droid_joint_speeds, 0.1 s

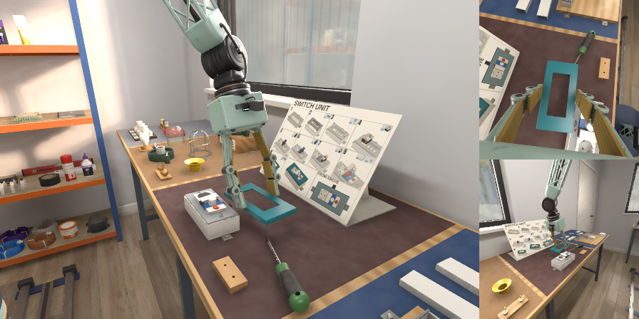R joints 6 35 113 -38 33 -67, 739 -191 88, 5 -35 -94, -100 -7 -2, 88. Torso joints 92. Base. Camera 412 -710 390, 45 83 -33, 87 -48 -3

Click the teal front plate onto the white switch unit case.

[-0.24, -0.27, 0.45, -0.09, -0.07, 0.49, 0.57, 0.000, 0.000, 0.000, 0.00]
